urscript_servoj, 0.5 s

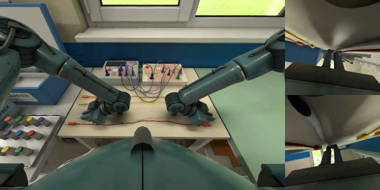R joints 102 23 -137 118 84 -109 5, 339 -299 19, -1 -87 -49, 100 -2 2, 10. L joints 102 15 -136 113 90 -107 6, 346 259 19, 0 88 -48, -100 -1 -1, 11. Torso joints 264. Base. Head 0 49. Camera 108 0 429, 66 0 -75, 0 -100 0
servoj([1.7763, 0.4054, -2.3838, 2.0547, 1.4580, -1.8988, 0.0860]) # right
rq_move(231) # right
servoj([1.7798, 0.2545, -2.3685, 1.9774, 1.5651, -1.8736, 0.0964]) # left
rq_move(230) # left
set_torso([0.264])
set_base([0.000, 0.000, 0.0000])
set_head([0.0009, 0.8495])

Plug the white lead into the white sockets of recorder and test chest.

servoj([1.9803, 0.4951, -2.1355, 1.8543, 1.6222, -1.8372, -0.0233]) # right
rq_move(255) # right
servoj([2.0207, 0.4563, -2.1483, 1.8717, 1.6848, -1.7942, -0.0158]) # left
rq_move(254) # left
set_head([-0.0006, 0.8480])
